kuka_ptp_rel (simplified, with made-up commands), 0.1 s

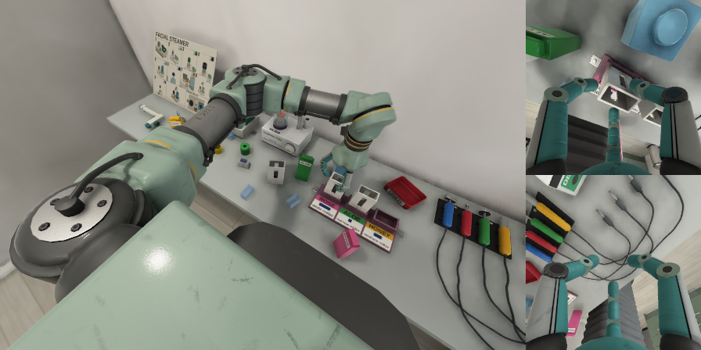R joints 101 68 -99 80 -123 112 -37, 484 -521 199, 0 0 -100, -98 -22 0, 48, tips 0 -32 147, 28 16 147, -28 16 147. L joints 84 20 -90 94 -130 106 12, 501 49 112, 0 -1 -100, 87 -49 1, 53, tips 0 35 147, 30 -16 146, -30 -16 146. Torso joints 426. Base. Camera 87 40 602, 48 34 -81, 58 -82 0

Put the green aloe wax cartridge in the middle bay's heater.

R: PTP_REL {A1 -0.16, A2 -0.40, A3 0.22, A4 0.67, A5 0.02, A6 0.00, A7 1.08}
R: GRIP(48.3)
L: PTP_REL {A1 0.64, A2 0.05, A3 0.17, A4 0.20, A5 0.39, A6 0.49, A7 -0.12}
L: GRIP(54.0)
